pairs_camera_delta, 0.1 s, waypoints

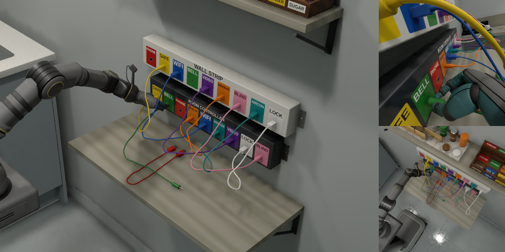R -90 -74 1916, 57 17 81, 65 50 -57, 1, tips 11 30 103, 16 49 105, 5 38 53. Base. Camera 1139, 3 -83 -55

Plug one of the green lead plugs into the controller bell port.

position x=+2 y=-2 z=+5 rotation rx=+0.2 ry=-0.2 rz=-0.3 grip=-1 thumb thumb_x=+7 thumb_y=+15 thumb_z=-6 index index_x=+1 index_y=-17 index_z=-7 middle middle_x=+0 middle_y=+0 middle_z=+0 | base forward=+0 left=+0 turn_left=+0.0
